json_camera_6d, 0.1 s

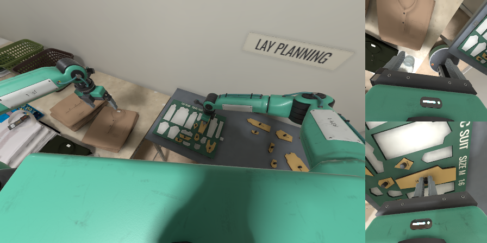R 153 2 829, 0 52 86, 47 -75 46, 11. L -406 -79 627, 0 52 86, 100 6 -4, 110. Base. Camera 746, 0 -52 -86
{"right": {"position": [0.153, 0.002, 0.829], "rotation": [-0.880, -0.408, 0.242, 0.475, -0.753, 0.456], "gripper": 0.011}, "left": {"position": [-0.406, -0.079, 0.627], "rotation": [0.070, -0.854, 0.515, 0.998, 0.060, -0.036], "gripper": 0.110}, "base": [0.000, 0.000, 0.000]}

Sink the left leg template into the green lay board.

{"right": {"position": [0.153, 0.005, 0.833], "rotation": [-0.880, -0.409, 0.241, 0.475, -0.753, 0.456], "gripper": 0.000}, "left": {"position": [-0.406, -0.079, 0.627], "rotation": [0.070, -0.854, 0.516, 0.998, 0.060, -0.036], "gripper": 0.110}, "base": [0.000, 0.000, 0.000]}
